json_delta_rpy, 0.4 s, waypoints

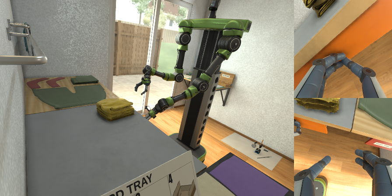R 477 -317 897, 60 -5 -80, 20 -96 20, 60, tips 0 -39 146, 12 38 147, -12 38 147. L 648 -46 742, 84 -7 -54, -44 -67 -60, 0, tips 0 5 144, 12 -3 144, -12 -4 146. Base. Camera 1382 752 1382, -64 -67 -36, -75 65 12

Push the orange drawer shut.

{"right": {"position": {"x": 0.5, "y": 0.3, "z": 0.5}, "grip": 0.48, "thumb": {"thumb_x": 0.0, "thumb_y": -0.3, "thumb_z": 0.0}, "index": {"index_x": 0.0, "index_y": 0.1, "index_z": -0.1}, "middle": {"middle_x": 0.0, "middle_y": 0.4, "middle_z": 0.0}}, "left": {"position": {"x": -21.2, "y": -1.5, "z": 5.0}, "rotation": {"roll": 0.0, "pitch": 0.4, "yaw": 0.0}, "grip": 0.29, "thumb": {"thumb_x": 0.0, "thumb_y": 31.3, "thumb_z": 2.1}, "index": {"index_x": 0.0, "index_y": -27.5, "index_z": 3.5}, "middle": {"middle_x": 0.0, "middle_y": -23.1, "middle_z": 1.0}}, "base": {"forward": 0.1, "left": 0.0, "turn_left": 0.0}}
